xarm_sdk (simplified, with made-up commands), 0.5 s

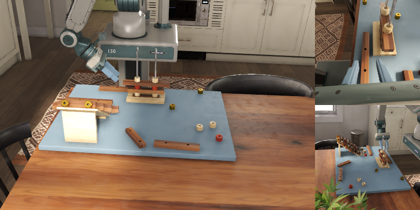R 372 -24 849, -4 71 -70, 100 6 0, 38. Camera 1604 166 1402, -88 -2 -48, -3 100 3
arm.set_servo_cartesian([371.8, -24.4, 849.1, 179.9, -45.4, 93.7])
arm.set_gripper_position(294)

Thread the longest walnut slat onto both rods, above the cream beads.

arm.set_servo_cartesian([360.8, -23.3, 831.5, 179.9, -45.5, 89.6])
